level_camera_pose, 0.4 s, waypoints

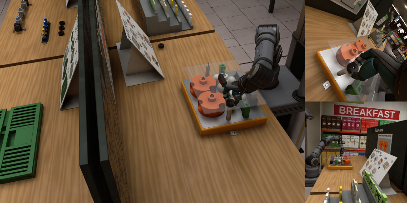R 233 808 864, 0 100 0, -47 0 88, 21, tips 4 25 103, 17 60 105, 3 57 106. Base. Camera 949, -5 67 74, 100 8 0
R558702466500600500453500588021t500500500i500500500m500500500 B500500500

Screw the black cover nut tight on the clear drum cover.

R558702466500600500453500588007t509511498i500494498m501494498
